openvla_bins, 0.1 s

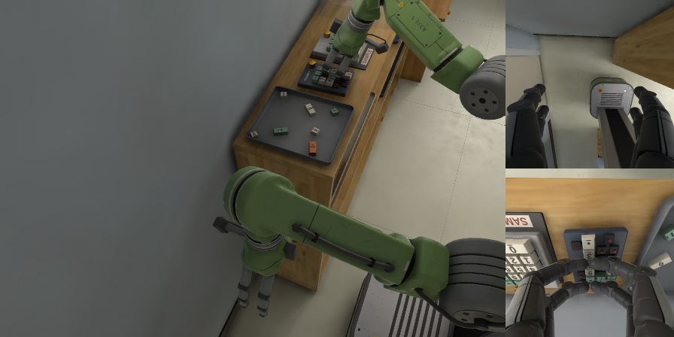R 212 -266 1018, -20 44 87, -41 77 -48, 2, tips 18 -9 130, 18 9 130, -18 8 130, -18 -9 130. L 33 183 706, 10 56 82, 43 -77 48, 126, tips 18 74 147, 18 -74 147, -18 -74 147, -18 74 147. Base. Camera 749, -9 -56 -82

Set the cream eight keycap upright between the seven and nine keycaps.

128 128 128 128 128 128 9 128 128 128 128 128 128 128 128 128 128 128 128 128 128 128 128 128 128 255 128 128 128 128 128 128 128 128 128 128 128 128 128 128 128
